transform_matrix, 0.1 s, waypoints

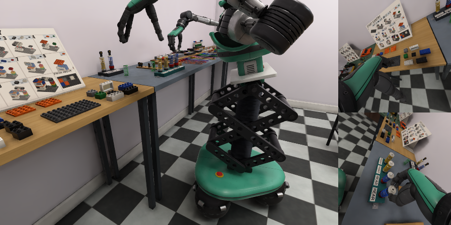R 421 -176 928, -2 3 -100, 54 84 2, 23, tips 15 26 124, 24 65 126, 7 64 125, -10 41 60, -21 40 55. L 361 431 1021, -1 -1 -100, -98 -19 1, 96, tips 15 12 123, 21 -106 124, 4 -106 125, -13 -107 122, -28 -104 102. Base. Camera 90 1010 1042, 28 -87 -41, -95 -30 -3
right matrix: -0.839 0.544 -0.016 0.421 0.543 0.839 0.029 -0.176 0.029 0.016 -0.999 0.928; gripper: 0.023; thumb: 0.015 0.026 0.124; index: 0.024 0.065 0.126; middle: 0.007 0.064 0.125; ring: -0.010 0.041 0.060; little: -0.021 0.040 0.055
left matrix: 0.194 -0.981 -0.012 0.361 -0.981 -0.194 -0.009 0.431 0.007 0.014 -1.000 1.021; gripper: 0.096; thumb: 0.015 0.012 0.123; index: 0.021 -0.106 0.124; middle: 0.004 -0.106 0.125; ring: -0.013 -0.107 0.122; little: -0.028 -0.104 0.102
base: 0.000 0.000 0.000

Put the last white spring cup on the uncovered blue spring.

right matrix: -0.839 0.545 -0.016 0.421 0.544 0.839 0.019 -0.176 0.023 0.007 -1.000 0.914; gripper: 0.008; thumb: 0.015 0.030 0.123; index: 0.024 0.063 0.125; middle: 0.007 0.061 0.124; ring: -0.009 0.040 0.061
left matrix: 0.185 -0.983 -0.005 0.362 -0.983 -0.185 -0.009 0.432 0.008 0.007 -1.000 1.020
base: 0.000 0.000 -0.001
